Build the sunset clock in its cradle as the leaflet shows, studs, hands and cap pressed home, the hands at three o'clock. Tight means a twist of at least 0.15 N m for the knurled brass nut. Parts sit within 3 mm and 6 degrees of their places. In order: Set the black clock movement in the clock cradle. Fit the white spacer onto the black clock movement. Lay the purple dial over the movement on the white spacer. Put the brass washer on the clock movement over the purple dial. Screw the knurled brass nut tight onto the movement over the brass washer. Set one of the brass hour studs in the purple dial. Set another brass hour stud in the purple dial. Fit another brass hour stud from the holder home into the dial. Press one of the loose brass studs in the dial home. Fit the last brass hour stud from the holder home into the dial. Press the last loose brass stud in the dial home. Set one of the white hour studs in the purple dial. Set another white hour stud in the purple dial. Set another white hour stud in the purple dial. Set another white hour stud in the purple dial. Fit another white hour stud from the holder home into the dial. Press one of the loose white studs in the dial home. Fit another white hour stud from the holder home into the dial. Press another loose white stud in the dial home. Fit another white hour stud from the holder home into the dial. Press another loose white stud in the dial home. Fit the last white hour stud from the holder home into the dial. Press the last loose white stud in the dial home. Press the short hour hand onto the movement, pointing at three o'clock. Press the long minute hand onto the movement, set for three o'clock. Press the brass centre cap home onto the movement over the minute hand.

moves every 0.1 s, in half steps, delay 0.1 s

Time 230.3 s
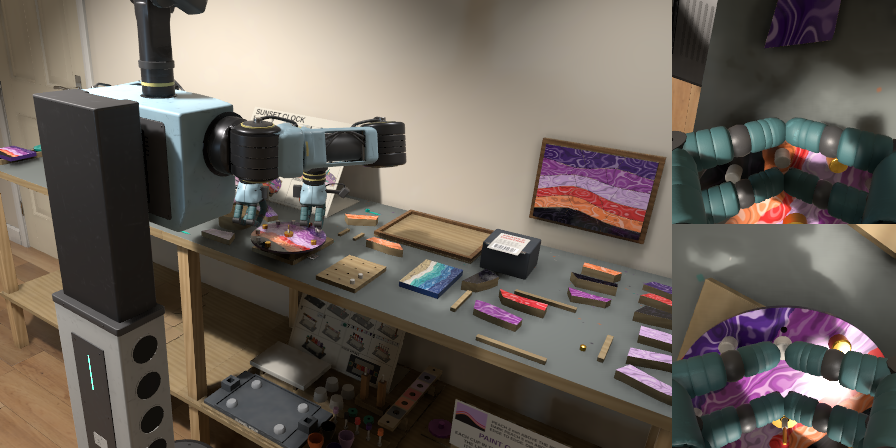C522 R491647599500600500491500400002t519490609i519508609m481506608r481493608e526571535 L449649604500600500525500597000t519507609i519494608m481493608r481507608e385568636

R500504497
R500508497 L499502498
R502512496
R500512497 L499502498
R500510497 L499502498
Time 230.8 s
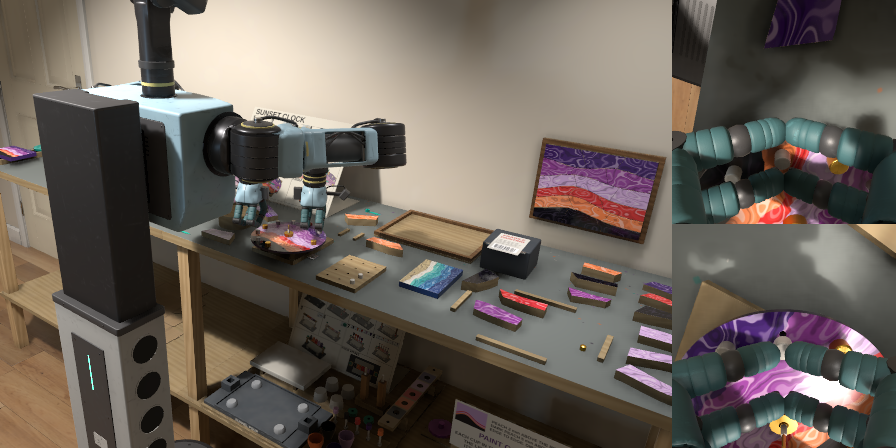C522 R491649599500600500491500400002t519490609i519508609m481506608r481494608e526572534 L449649604500600500525500597000t519507609i519494608m481493608r481507608e385569636

R499508498 L499502498
R499506498 L499504498
R499504498
R499502498 L499502498
R499502498 L499502498
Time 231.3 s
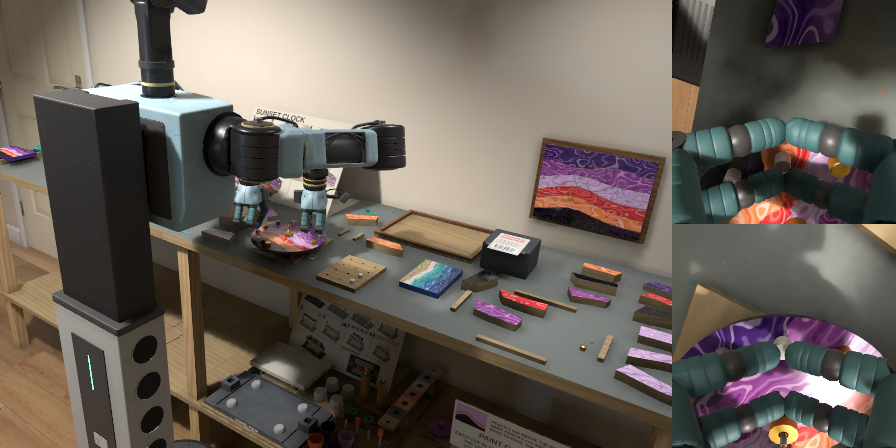C522 R491651599500600500491500400002t519490609i519508609m481506608r481494608e526573535 L449650604500600500525500597000t519507609i519494608m481493608r481507608e385569636

R499502498 L499502498
R499502498 L499502498
R499502498 L499502498
R499504498 L499502498
R499504498 L499502498
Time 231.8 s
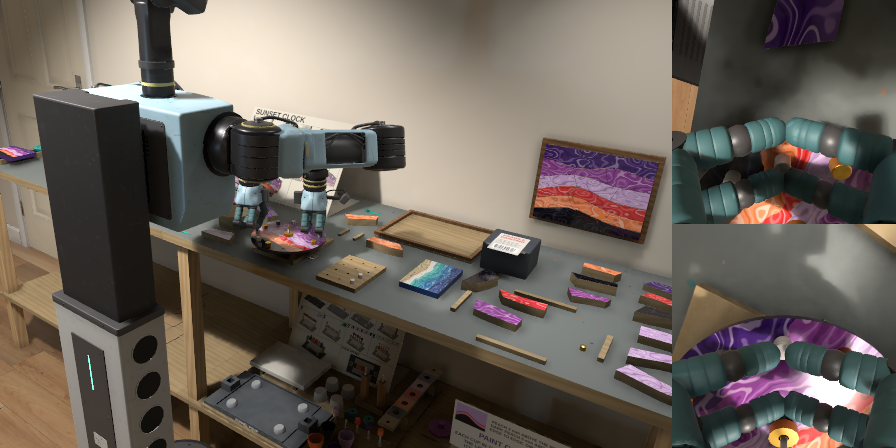C522 R491651599500600500491500400002t519490609i519508609m481506608r481494608e526573535 L449651604500600500525500597000t519507609i519494608m481493608r481507608e385569636

hold
R499502498
Lr500498499
hold
hold
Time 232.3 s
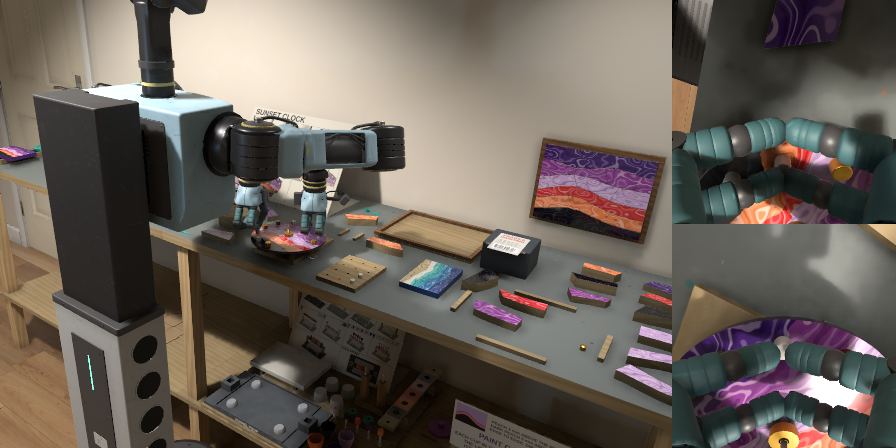C522 R491652599500600500491500400002t519490609i519508609m481506608r481494608e526574535 L449651604500600500525500597000t519507609i519494608m481493608r481506608e385569636

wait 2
R499506498m500497498r500503498 L499510498
R499514498t500503498i500495496m500495497r500504497 L499520498
R499520498t500504498i500494496m500494496r500505496 L499526498
R499526498t500505497i500493495m500493495r500506495 L497530500
R500526497i500492495m500493494r500507494 L497530500r500499502
Rt500506497i500491495m500492494r500508494 Lm500500503
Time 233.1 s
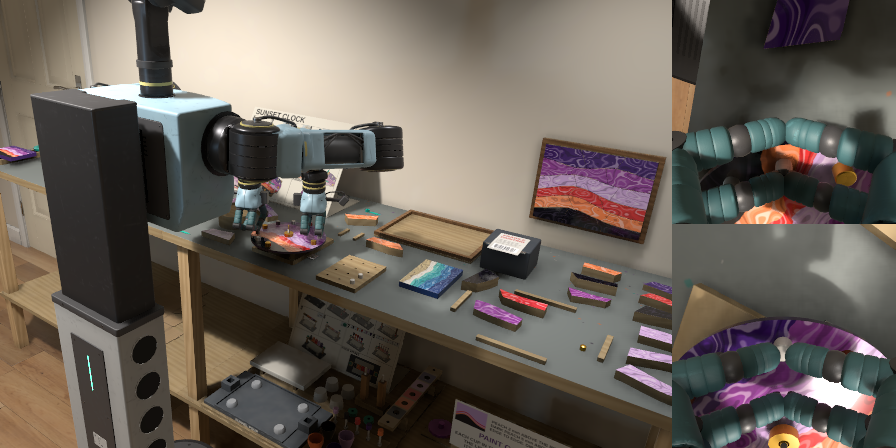C522 R491653599501600501491501400002t519491607i519509606m481505608r481494608e525574535 L449653604501600500525499597000t519507609i519494608m481494604r481506604e385571636

R500516497t500507497i500489495m500491493r500509493 L498516501r500500504
R500510497i500488494m500490492r500510492 L498508501
R500502497 L498498501m500499504
R500498497 L498488501r500501504
R500496497t500508496
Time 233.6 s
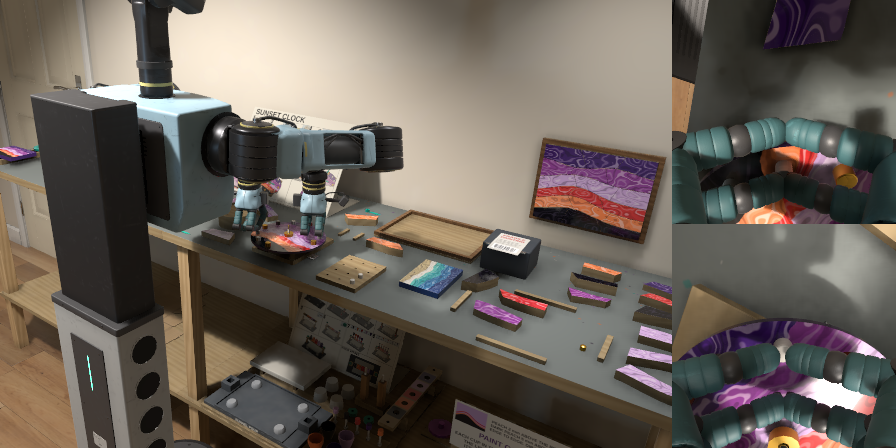C522 R491653599501600500492500400002t519490607i519509607m481505608r481495607e526574535 L449653604501600500525500597000t519507609i519494608m481494605r481506605e385571636

L498492497
hold
Lm500501500r500499500
R499500498
hold
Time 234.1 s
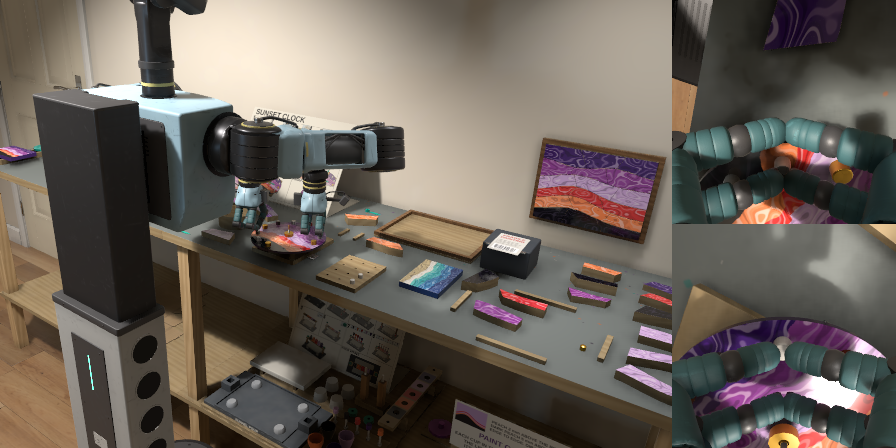C522 R491652599500600500491500400002t519490608i519508608m481505608r481495607e526574535 L449651604500600500525500597000t519507609i519494608m481493608r481507608e385570636

Lm500502500
Rt500504497i500494495m500495496r500505496 L502492503
Rt500500499i500500499m500499500r500499500 L507480509r500498499
R499498498t500498500i500502500m500502500r500498500 L518474526500516500500
Rt500495500i500505500m500504500r500496500 L533478545500542500500
R501488494t500495501i500506501m500508500r500494500 L544490562500570500500
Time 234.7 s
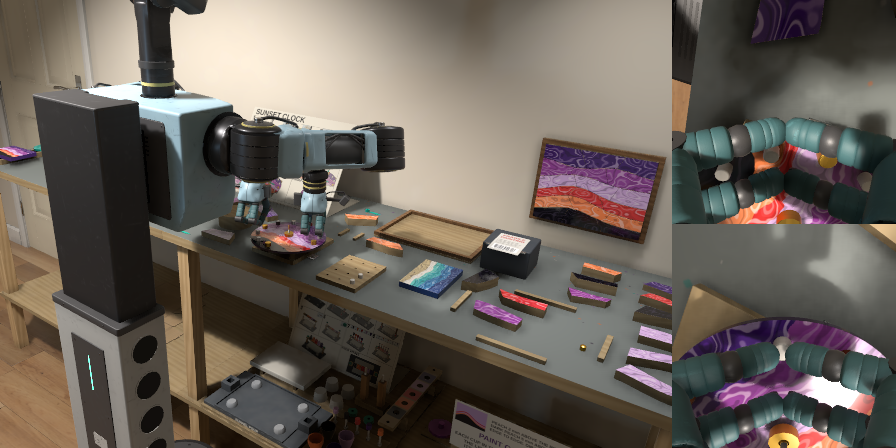C522 R491652599500600500491500400005t519488608i519510608m481507608r481492608e526574535 L452648608500600500534500594000t519507609i519494608m481493608r481507608e385568636

R504470489r500494501 L552500576500588500500
R510462471500504500500m500506501r500495501 L550506573502586499500m500502499
R522466447500510500500 L543506561502570499500
R532480424500522500500i500501500e533482428 L528504539502546499500
R539494408500532500500e531488417 L515502519502524499500
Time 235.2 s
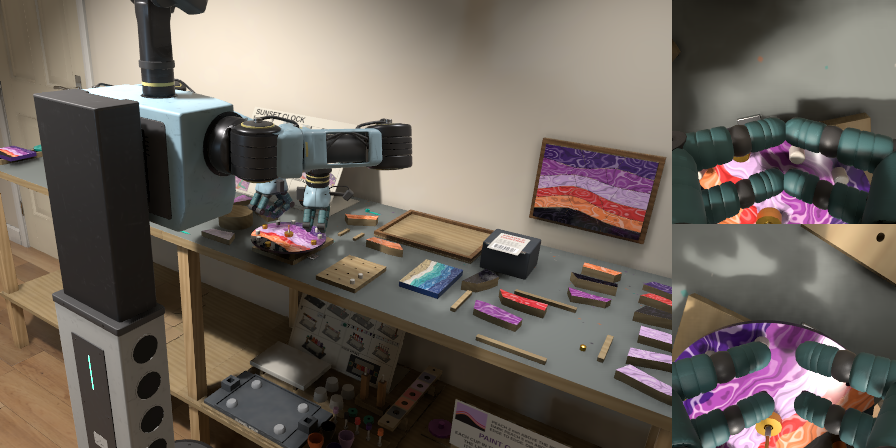C522 R495646591500600501486501401013t519485609i519514609m481515609r481486609e530570526 L463649623499600500579501561000t519507609i519494608m481494608r481507608e391570634

R543504397498538501500e528496404
R546512390497538500500e524502392
R547516389497538500500e518502384
R546518390497540500500
R542520398497538500500
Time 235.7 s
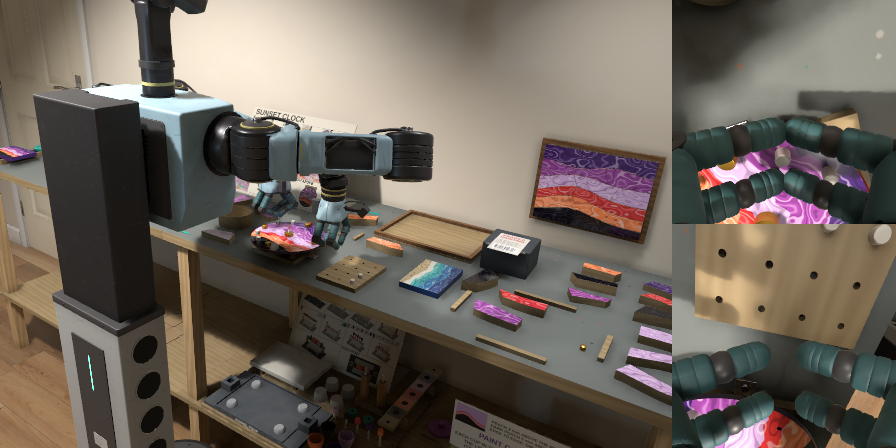C522 R505648568500600501458501409014t519485609i519515609m481515609r481485609e535570501 L463649623500600500582500558000t519507609i519494608m481494608r481507608e391570634

R539524408497534500500
R530534425499524498500
R522542447
R511542469
R504538486
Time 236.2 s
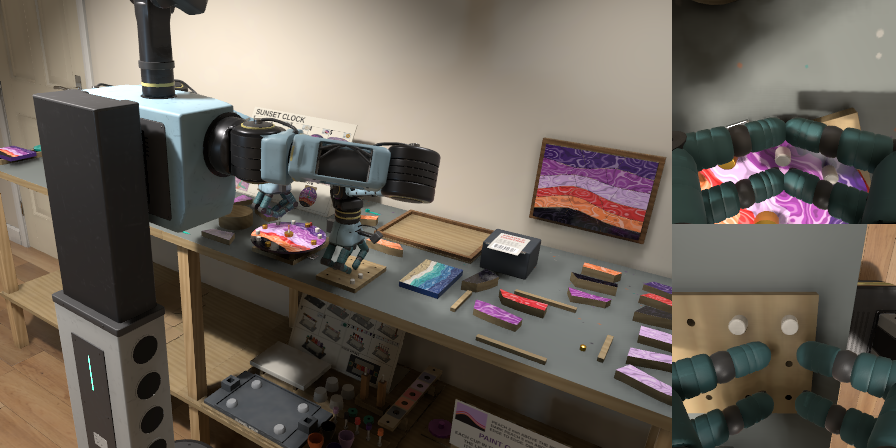C522 R512656553500600500443500418014t519485609i519515609m481515609r481485609e534572485 L463649623500600500581500558000t519507609i519494608m481494608r481507608e391570634

R499526496
R497514500500500500500
hold
hold
hold
Rt500505500i500495500m500495500r500505500
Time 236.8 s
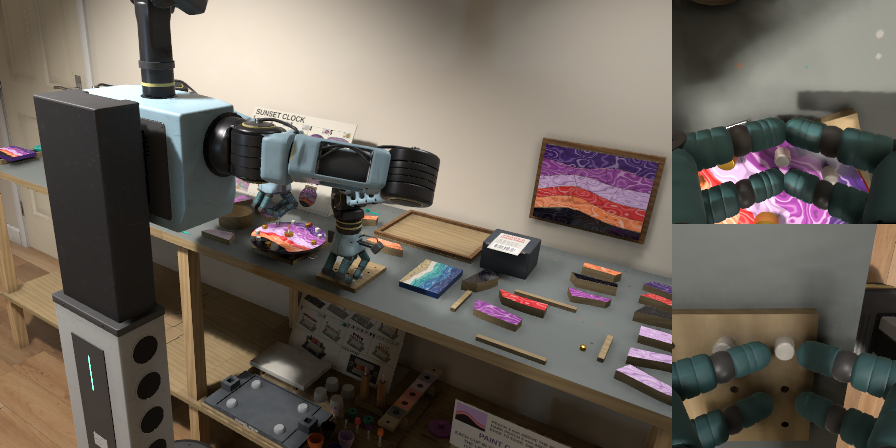C522 R512660552500600500443500418014t519485609i519515609m481515609r481485609e534573486 L463649623500600500581500558000t519507609i519494608m481494608r481507608e391570634

hold
Rt500505500i500495500m500495500r500505500
Rt500505500i500495500m500495500r500505500
Rt500499500i500501500m500495500r500505500
Rm500495500r500505500
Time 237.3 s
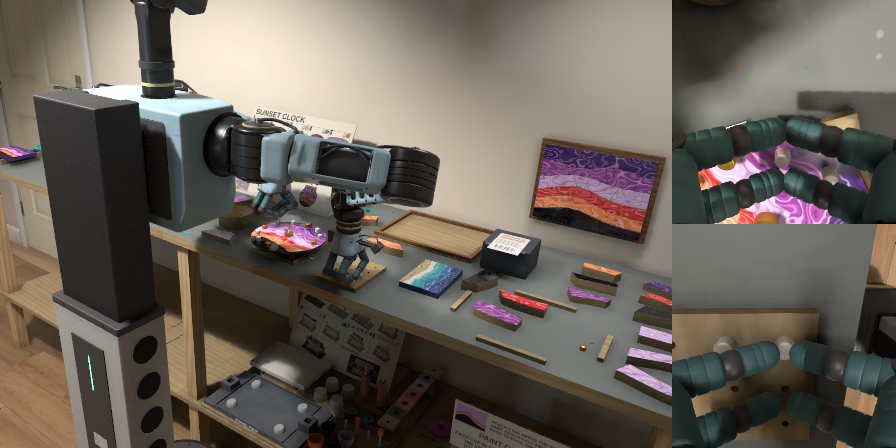C522 R512659553500600500443500418005t519490610i519511610m481508609r481492609e534573486 L463649623500600500581500558000t519507609i519494608m481494608r481507608e391570634

Rt500502499i500497498m500499499r500501499
Rt500504498i500494497m500498497r500502497
R499496498
R499488498
R496478501t500503499m500498498
R491468507i500496497m500497498r500503498
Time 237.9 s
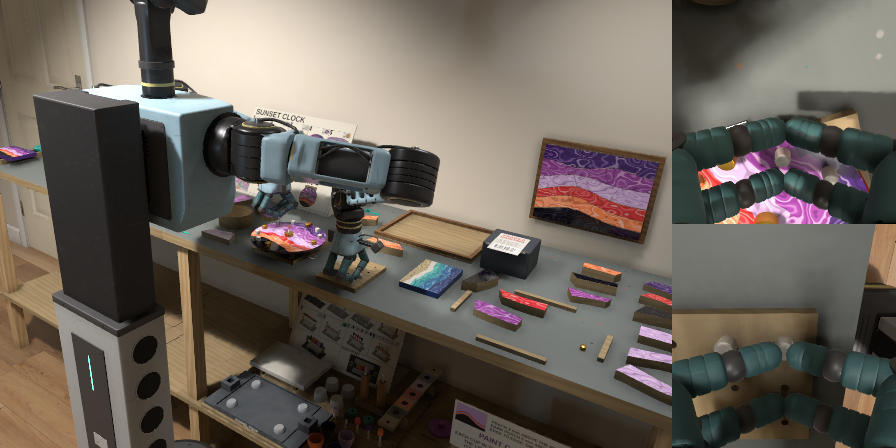C522 R512659552500600500443500418002t519491608i519509609m481507608r481494608e534573485 L463649623500600500581500558000t519507609i519494608m481494608r481507608e391570634

R475462523500504500500t500504498i500495497
R455460543500508500500t500504497i500494496m500496497r500504497e511488553
R437464562500514500500e511490585
R427474575500518500500e507494609
R420482583500520500500e500498620
